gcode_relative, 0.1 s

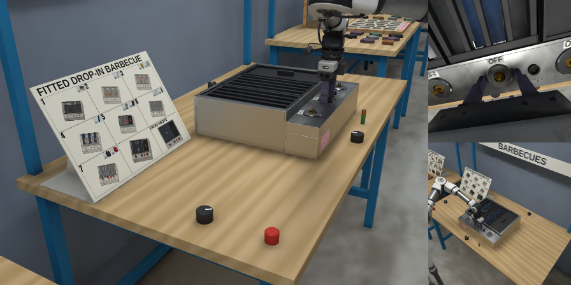R 623 -163 112, 1 0 -100, -2 -100 0, 63. Base. Camera 312 1115 543, 45 -79 -42, -87 -49 -2

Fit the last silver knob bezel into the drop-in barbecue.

G91 G1 X0.7 Y0.4 Z6.9
